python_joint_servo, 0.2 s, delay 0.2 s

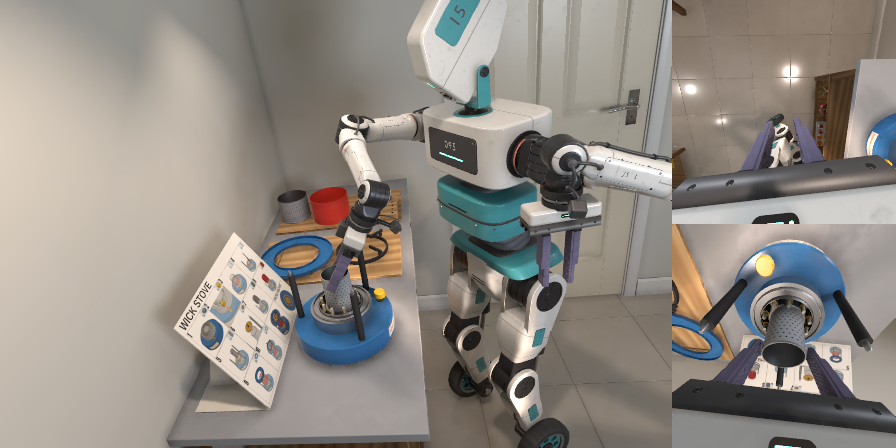R joints 105 -8 -109 73 -99 87 114, 549 24 187, 44 -28 -86, 55 84 0, 85. L joints 102 108 -73 135 108 -113 -83, 221 420 257, 0 0 -100, 92 -39 0, 37. Torso joints 401. Base. Camera 836 951 829, -29 -84 -45, -90 40 -18
right.servo_j([1.832, -0.132, -1.898, 1.280, -1.723, 1.511, 1.984])
right.gripper.move(0.085)
left.servo_j([1.786, 1.885, -1.275, 2.356, 1.891, -1.964, -1.442])
left.gripper.move(0.037)
torso.move(0.401)
base.move(0.000, 0.000, 0.000)

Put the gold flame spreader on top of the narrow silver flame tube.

right.servo_j([1.879, -0.116, -1.856, 1.279, -1.686, 1.548, 1.948])
